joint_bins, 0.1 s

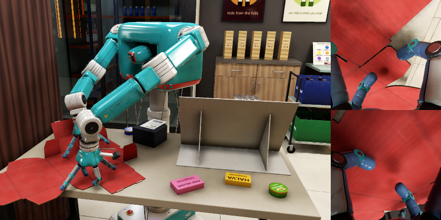R joints 59 -8 -51 38 56 -65 -43, 476 105 13, 0 34 -94, 2 94 34, 42, tips 0 -28 111, 96 0 108, 0 28 111, -97 0 108. L joints 71 35 -101 42 115 -56 -76, 574 304 16, 0 -11 -99, 0 99 -11, 42, tips 0 28 111, 95 0 110, 0 -28 111, -95 0 110. Torso joints 504. Base. Camera 940 1073 535, -64 -70 -31, -74 68 1

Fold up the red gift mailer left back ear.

128 128 128 128 128 128 128 90 128 128 128 128 128 128 128 128 128 128 128 128 128 128 128 128 128 128 128 87 128 128 128 128 128 128 128 128 128 128 128 128 128 128 128 128
